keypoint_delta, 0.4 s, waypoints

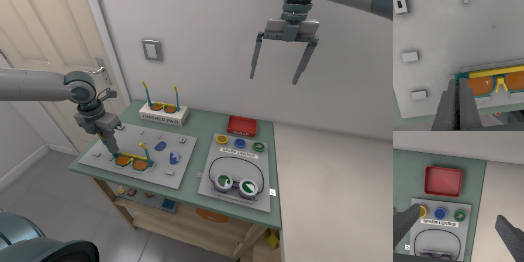R 262 255 535, 0 100 0, 96 0 -30, 128. L -315 481 404, 0 100 0, 96 0 -27, 5. Base. Camera 521, 0 69 72, 100 0 0

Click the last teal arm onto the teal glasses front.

R500500500501500499501500499 L500515499495500501505500498 B500500500
